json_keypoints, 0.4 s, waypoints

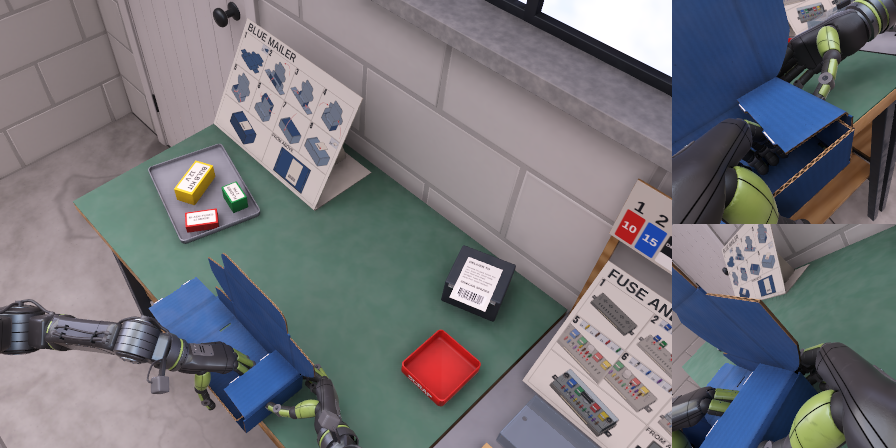R 507 -99 914, -38 86 -34, 92 37 -10, 78, tips 13 6 125, 21 100 125, 4 100 125, -12 97 121, -28 96 107. L 437 -23 868, 0 -36 -93, -94 32 -12, 66, tips 14 -4 124, 21 -86 126, 4 -85 125, -11 -79 120, -27 -83 110. Base. Camera 236 -542 2012, 43 47 -77, 74 -67 0
{"right": {"points": [553.2, -202.3, 954.5, 461.9, -117.3, 918.9, 552.8, -80.7, 909.3], "thumb": [13.5, 6.3, 124.9], "index": [21.4, 99.6, 125.4], "middle": [4.3, 99.8, 125.2], "ring": [-12.3, 97.2, 121.2], "little": [-27.8, 95.6, 106.8]}, "left": {"points": [437.6, 20.3, 979.8, 396.6, -9.1, 862.7, 477.7, -36.4, 872.8], "thumb": [14.3, -3.9, 124.0], "index": [20.8, -85.5, 125.7], "middle": [4.4, -84.6, 125.1], "ring": [-10.8, -78.8, 120.1], "little": [-27.4, -82.5, 109.5]}, "base": [0.0, 0.0, 0.000]}

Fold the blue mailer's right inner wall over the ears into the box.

{"right": {"points": [550.0, -203.1, 954.1, 466.4, -113.7, 919.9, 543.8, -83.9, 910.5], "thumb": [14.9, 8.1, 125.0], "index": [21.3, 93.6, 126.4], "middle": [4.4, 96.0, 125.2], "ring": [-12.3, 95.7, 121.4], "little": [-27.8, 95.4, 107.0]}, "left": {"points": [439.3, 19.4, 971.4, 396.2, -9.5, 855.3, 476.0, -35.8, 862.8], "thumb": [15.2, -6.1, 123.9], "index": [20.8, -84.9, 125.7], "middle": [4.4, -84.3, 125.2], "ring": [-12.7, -79.6, 121.3], "little": [-27.4, -82.4, 109.5]}, "base": [-0.1, 0.0, 0.000]}
